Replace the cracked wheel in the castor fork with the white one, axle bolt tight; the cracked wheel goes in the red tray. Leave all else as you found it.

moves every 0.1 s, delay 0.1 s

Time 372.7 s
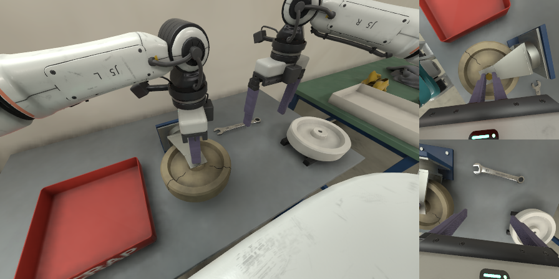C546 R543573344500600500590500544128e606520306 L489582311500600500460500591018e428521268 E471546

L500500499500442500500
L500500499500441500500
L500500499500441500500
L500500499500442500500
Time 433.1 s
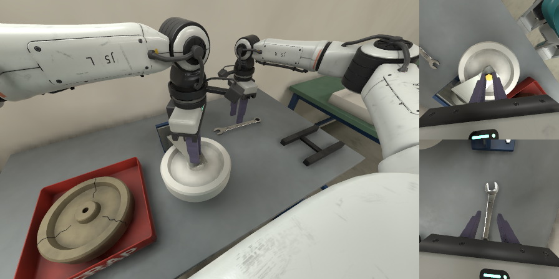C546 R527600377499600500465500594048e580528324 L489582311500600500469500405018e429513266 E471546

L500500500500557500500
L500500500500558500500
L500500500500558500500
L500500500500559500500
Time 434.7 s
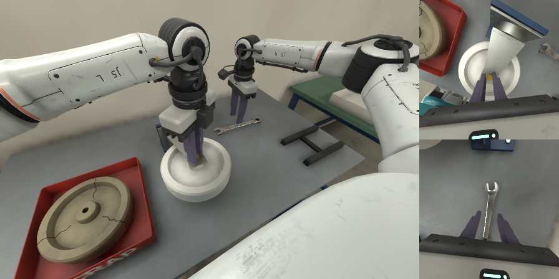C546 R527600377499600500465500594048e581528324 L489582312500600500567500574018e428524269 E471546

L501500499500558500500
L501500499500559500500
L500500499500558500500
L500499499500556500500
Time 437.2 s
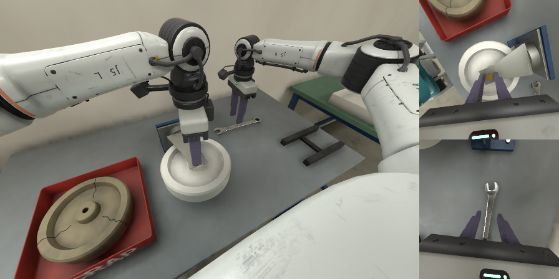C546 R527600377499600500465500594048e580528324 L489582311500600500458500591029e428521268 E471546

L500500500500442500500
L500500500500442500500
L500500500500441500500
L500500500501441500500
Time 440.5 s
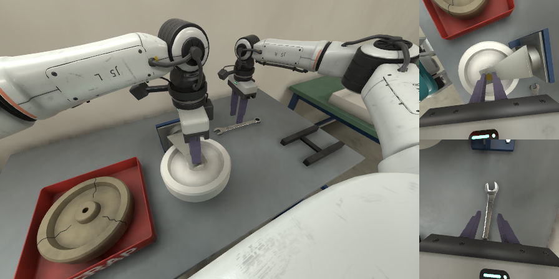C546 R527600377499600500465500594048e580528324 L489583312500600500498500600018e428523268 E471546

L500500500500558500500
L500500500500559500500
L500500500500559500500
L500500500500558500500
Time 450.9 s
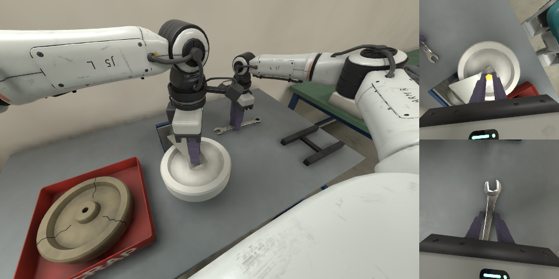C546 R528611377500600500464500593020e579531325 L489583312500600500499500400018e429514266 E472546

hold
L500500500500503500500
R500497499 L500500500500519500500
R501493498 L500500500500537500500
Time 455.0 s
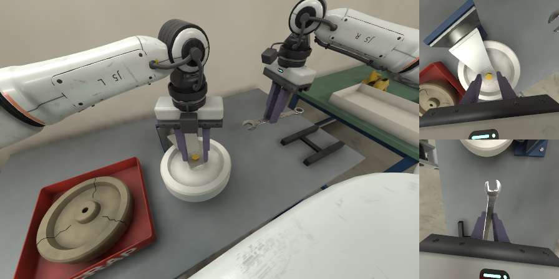C546 R549578347500600500465500594020e609527305 L489582311500600500600500501044e428526269 E472546

R490498493e497494502 L496487498500500500540
R480496486 L485484493500499500540
R470493479500501500500 L472483487500499500540e473486489
R461493473500502500500 L460486481500499500540e460484481
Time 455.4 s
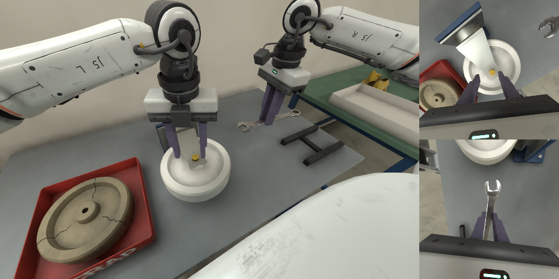C546 R539576340500600500467500594020e606524308 L480575307500600501600500502084e422522266 E471546

R455493469 L451491477500498500540
R456497468500501500500 L446496475499498500540
R460501471500502500500 L446498475499498500540
R468503477e478488511 L449500476499498501540
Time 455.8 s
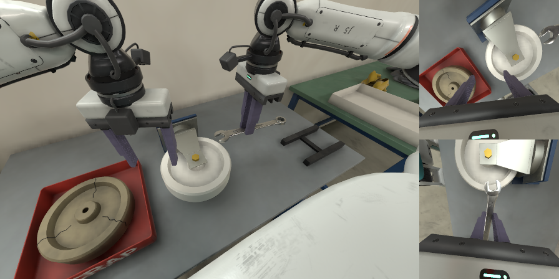C546 R520575327501600501469500595020e595519315 L457573297500600501600499505116e401520254 E471546

R476504483499501501500 L453500477499498501523
R484505489 L461500481499498500500e472499470
R491505494 L469500486e480490473
R497503498 L479500490499499501500e488490481
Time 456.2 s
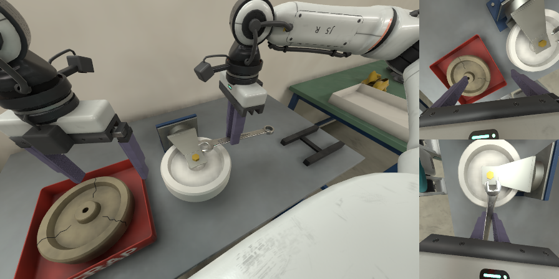C546 R514577323500600500470500595020e589516318 L443573290501600501600499507128e387520240 E472546

L488500494e494498491
R500500500 Le498502498
hold
L500500500
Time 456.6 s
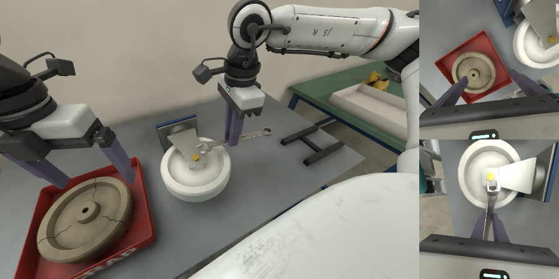C546 R514578323500600500470500595020e589516318 L439573288500600500600500507128e386520238 E471546

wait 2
R500502500
R500505499
R500507498
R498509498
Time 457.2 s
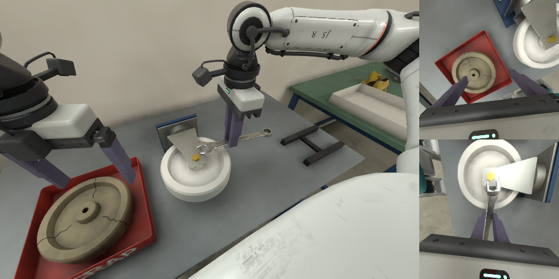C546 R514579323500600500470500595020e589517318 L439573288500600500600500507128e386519238 E471546

R496508497
R495505496
R494502496
R492500495
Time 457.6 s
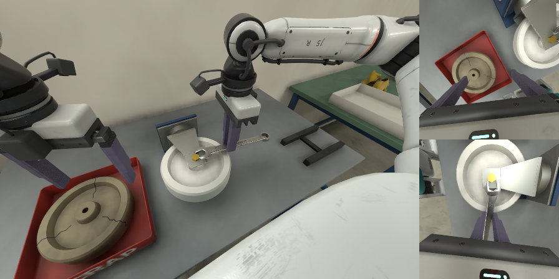C546 R512583321500600500470500595020e587517319 L439573288500600500600500507128e386520238 E471546

R492499495
R493499495
R494500496
R496500498
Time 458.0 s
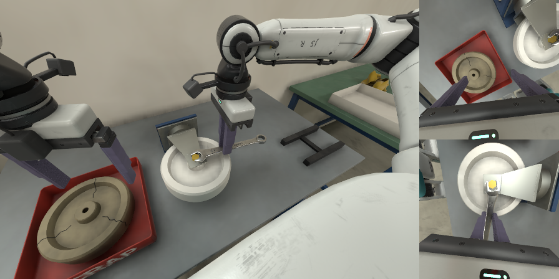C546 R509583319500600500470500595020e584516320 L439573288500600500600500507128e386520238 E471546

R498499499
hold
hold
hold
R499499499500501501500
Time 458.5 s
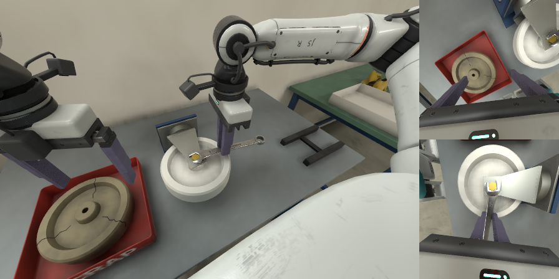C546 R509583319500600500470500595020e583516321 L439573288500600500600500507128e385519238 E471546

R499499498500502501500
R499499497500504501500
R500499495500506500500
R500499494499507500500
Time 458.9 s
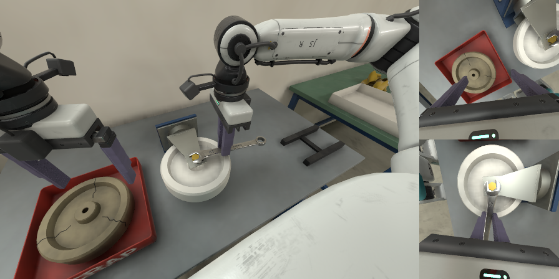C546 R509583318500600501475499597020e584516320 L439573288500600500600500507128e386519238 E471546

R500500493499508501500
R500500492499508501500
R500499492499508500500
R500499492499508500500
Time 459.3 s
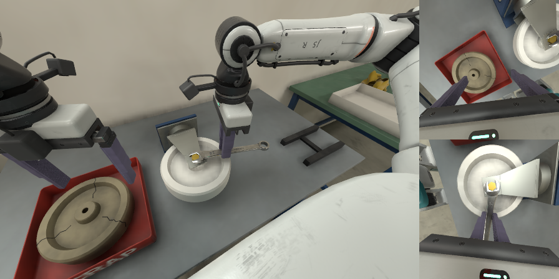C546 R509583316500600500485500599020e584516320 L439573288500600500600500507128e385519238 E471546

R500499492499508501500
R500499492499508501500
R499499493499507500500
R499499493499506500500e500496499
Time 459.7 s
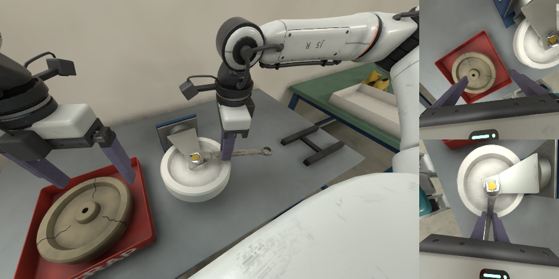C546 R510583314500600501495499600020e584515320 L439573288500600500600500507128e385519238 E472546

R499500493499506501500e501496498
R499499494499506501500
R499499494499505500500
R499499494499505500500
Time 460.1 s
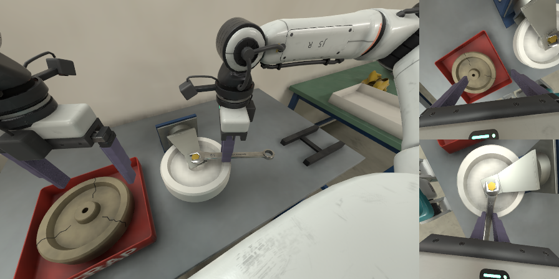C546 R510583313500600501501499600020e584514319 L439573288500600500600500507128e386519238 E471546

R499500493499506501500
R499500493499506501500
R499499494499505500500
R499499492498506500500
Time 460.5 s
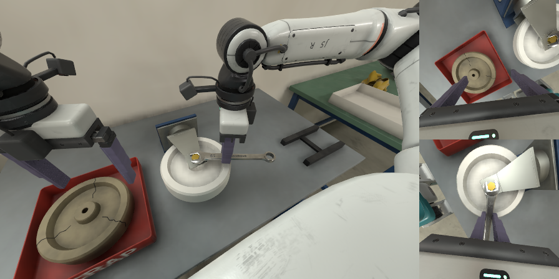C546 R510583312500600502507498600021e584514319 L439573288500600500600500507128e386519237 E471546

R499499491498507500500
R500499499500500500500
hold
hold
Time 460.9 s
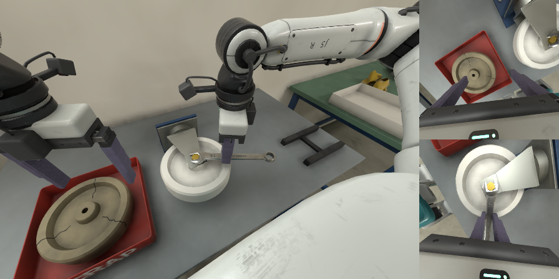C546 R510583312500600502507498600021e584514319 L439573288500600500600500507128e386519238 E471546

hold
hold
hold
R499499498499499500500
R500499499499496500500
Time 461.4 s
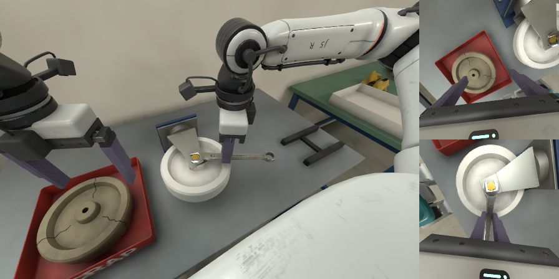C546 R510582312500600502505498600020e584514319 L439573288500600500600500507128e386519238 E472546

R502499499500497500500
R507499500500498500500
R512498502
R517497503
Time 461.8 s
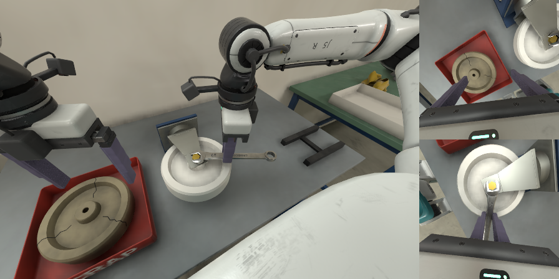C546 R512582313500600502502498600020e587515318 L439573288500600500600500507128e386519238 E472546

R518491506
R516485510499498500500
R511484522499496500500
R509488534499494500500
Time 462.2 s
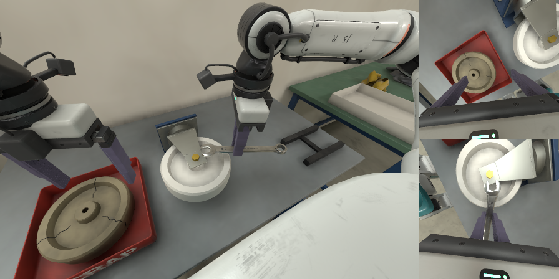C546 R518577318499600501499499600020e594517316 L439573288500600500600500507128e386520238 E471546

R508495545499493499500
R508504551499492500500e498503502
R507514553500491500500
R507522553501491500500
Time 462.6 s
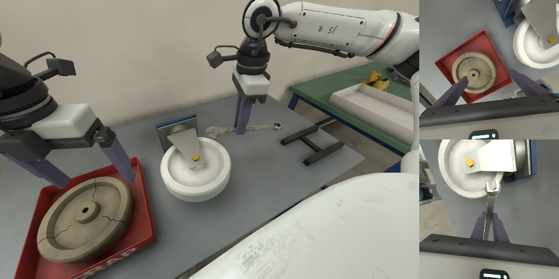C546 R522579339499600498487502599020e593519316 L439573288500600500600500507128e386520238 E472546

R507528552501491500500
R506531551502491500500
R506532548502492500500
R505533545501492500500
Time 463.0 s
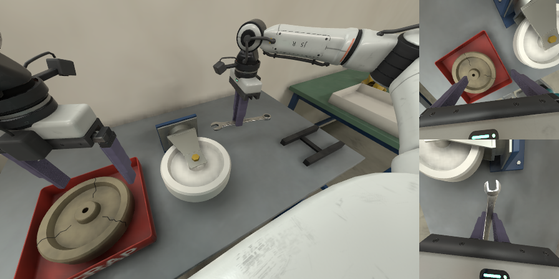C546 R525592361500600498474501596020e588524320 L439573288500600500600500507128e386519238 E471546

R504532538501493500500
R504530531502495500500
R502526522502496500500
R501522514
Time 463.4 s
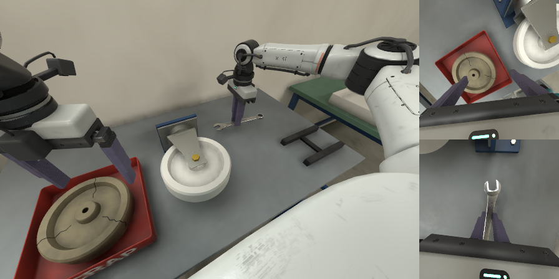C546 R527606376500600499465501594020e581529324 L439573288500600500600500507128e386519238 E471546

R500517507501499500500e495503502
R499513502
R499508500
R500505500500500500528
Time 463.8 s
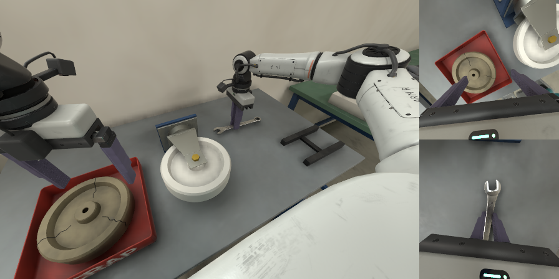C546 R527611377500600500464500593020e580531325 L439573288500600500600500507128e386519238 E471546

hold
hold
hold
hold
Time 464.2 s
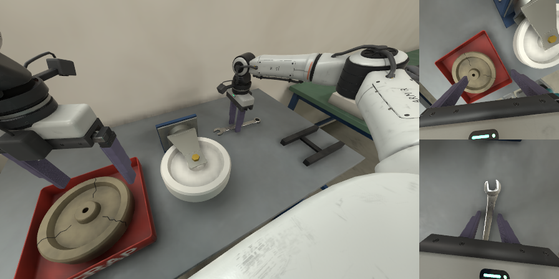C546 R527612377500600500464500593048e579531325 L439573288500600500600500507128e386520238 E471546

hold
R500497500
R500493500
R500485499
R500478498500500500540
R500470496500500500540
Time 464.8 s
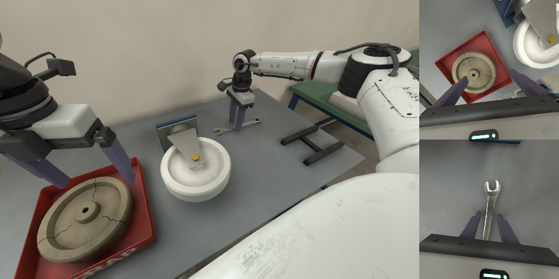C546 R527605377500600500464500593048e580529324 L439573288500600500600500507128e386520238 E471546

R499466494500500500540
R499465491500500500540
R499467489499500499540
R499473489499500499540
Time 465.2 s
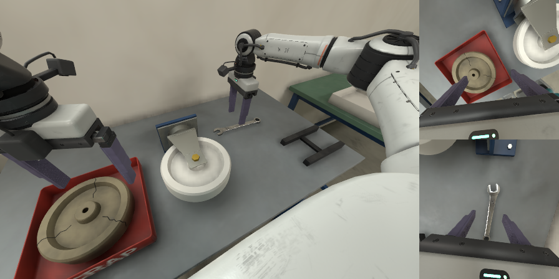C546 R527592374499600500464500593088e583524323 L439573288500600500600500507128e386520238 E472546

R499479490
R499485493
R499491496
hold
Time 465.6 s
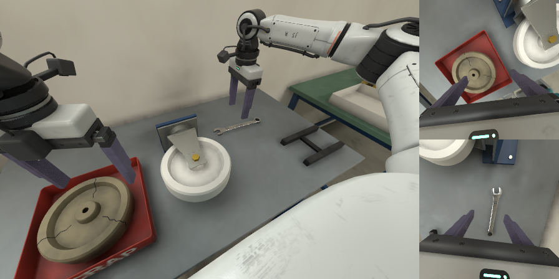C546 R526584370500600500464500593089e583521322 L439573288500600500600500507128e386520238 E471546

R500499500
R500500500
hold
hold
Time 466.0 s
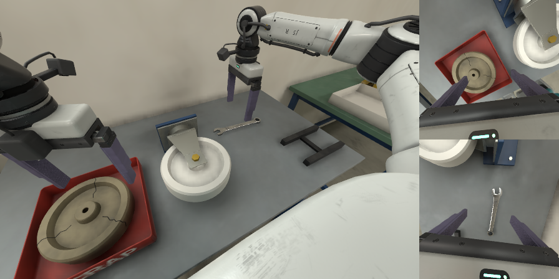C546 R526583370500600499464501593128e583521322 L439573288500600500600500507128e386520238 E471546

hold
hold
hold
hold
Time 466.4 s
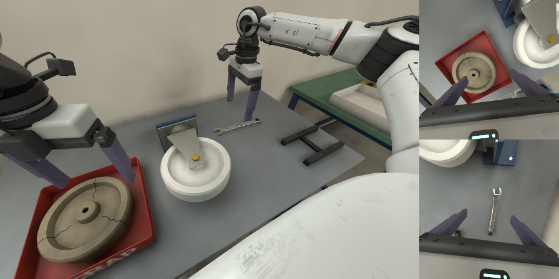C546 R526583370500600499464501593128e583521322 L439573288500600500600500507128e386520238 E471546

hold
hold
hold
hold
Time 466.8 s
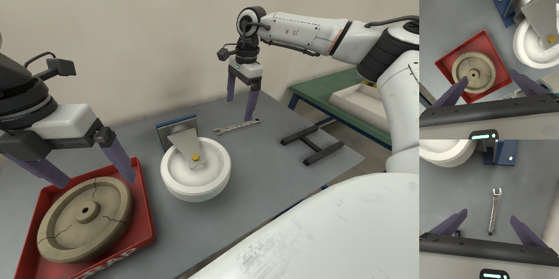C546 R526583370500600499464501593128e583521322 L439573288500600500600500507128e386520238 E471546

done
